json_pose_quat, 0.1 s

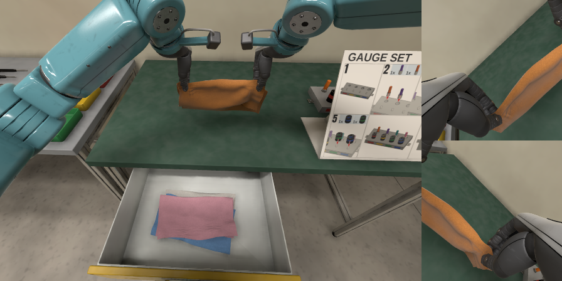R 587 -126 1049, -1 0 -100, 100 1 -1, 1, tips 16 42 122, 20 57 125, 4 57 125. L 585 65 1051, -1 0 -100, -100 -1 1, 0, tips 15 -41 123, 17 -56 124, 5 -55 124. Base. Head 0 49. Camera 170 0 1309, 66 0 -75, 0 -100 0
{"right": {"position": [0.587, -0.126, 1.049], "rotation": [0.005, -0.705, -0.709, 0.004], "gripper": 0.001, "thumb": [0.016, 0.042, 0.122], "index": [0.020, 0.057, 0.125], "middle": [0.004, 0.057, 0.125]}, "left": {"position": [0.585, 0.065, 1.051], "rotation": [0.003, 0.710, -0.704, -0.004], "gripper": 0.000, "thumb": [0.015, -0.041, 0.123], "index": [0.017, -0.056, 0.124], "middle": [0.005, -0.055, 0.124]}, "base": [0.000, 0.000, 0.000], "head": [0.000, 0.850]}

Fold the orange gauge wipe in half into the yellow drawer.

{"right": {"position": [0.543, -0.124, 1.049], "rotation": [0.001, -0.705, -0.709, 0.000], "gripper": 0.000, "thumb": [0.018, 0.063, 0.112], "index": [0.020, 0.041, 0.118], "middle": [0.005, 0.049, 0.121]}, "left": {"position": [0.541, 0.068, 1.049], "rotation": [-0.003, 0.711, -0.704, 0.001], "thumb": [0.019, -0.063, 0.112], "index": [0.019, -0.038, 0.117], "middle": [0.005, -0.049, 0.121]}}
